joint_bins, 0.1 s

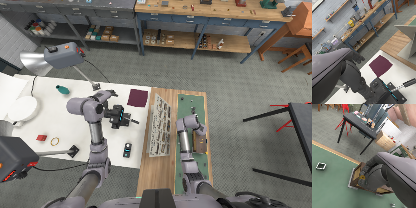R joints -7 -8 92 -42 -98 111, 314 -328 115, 1 0 -100, -38 -93 0, 9, tips 15 34 124, 21 58 125, 5 57 125, -12 43 56, -28 40 51. L joints 8 10 122 21 -94 -10, 480 270 319, 0 0 -100, -94 34 0, 96, tips 15 12 123, 26 -105 124, 5 -106 125, -16 -106 122, -40 -102 103. Torso joints 732. Base. Head -3 69. Camera 216 -3 939, 36 -2 -93, -5 -100 0

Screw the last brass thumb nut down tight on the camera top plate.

134 131 124 139 115 147 0 128 128 128 128 128 128 128 128 128 128 128 128 128 128 128 128 128 128 128 128 128 255 128 128 128 128 128 128 128 128 128 128 128 128 128 128 128 128 128 128 128 128 128
